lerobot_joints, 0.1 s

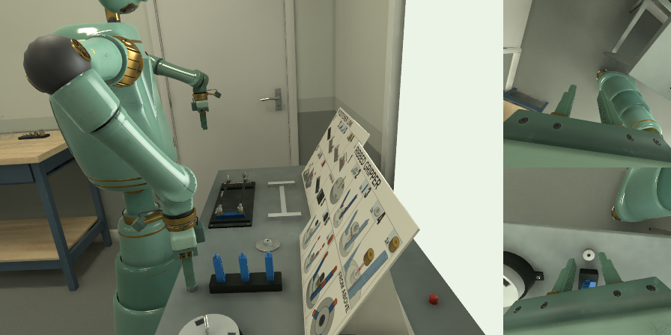R joints 67 104 -127 117 -134 40 19, 126 -501 46, 0 -1 -100, -1 100 -1, 42. L joints 54 90 -74 123 101 -84 59, 300 422 173, 0 0 -100, 0 -100 0, 40. Torso joints 464. Base. Camera 126 -1168 508, 22 92 -33, 96 -26 -8
{"right_j1.pos": 67.2, "right_j2.pos": 103.6, "right_j3.pos": -126.9, "right_j4.pos": 116.9, "right_j5.pos": -133.8, "right_j6.pos": 39.9, "right_j7.pos": 18.6, "right_grip.pos": 39, "left_j1.pos": 53.7, "left_j2.pos": 89.8, "left_j3.pos": -74.5, "left_j4.pos": 122.7, "left_j5.pos": 100.8, "left_j6.pos": -83.8, "left_j7.pos": 59.2, "left_grip.pos": 37, "t1.pos": 463.8, "forward.pos": 0.0, "left.pos": 0.0, "turn_left.pos": 0.0}

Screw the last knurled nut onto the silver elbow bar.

{"right_j1.pos": 67.5, "right_j2.pos": 100.4, "right_j3.pos": -129.6, "right_j4.pos": 114.9, "right_j5.pos": -135.8, "right_j6.pos": 37.5, "right_j7.pos": 23.2, "right_grip.pos": 39, "left_j1.pos": 53.7, "left_j2.pos": 89.7, "left_j3.pos": -74.5, "left_j4.pos": 122.7, "left_j5.pos": 100.8, "left_j6.pos": -83.8, "left_j7.pos": 59.3, "left_grip.pos": 37, "t1.pos": 463.8, "forward.pos": 0.0, "left.pos": 0.0, "turn_left.pos": 0.0}
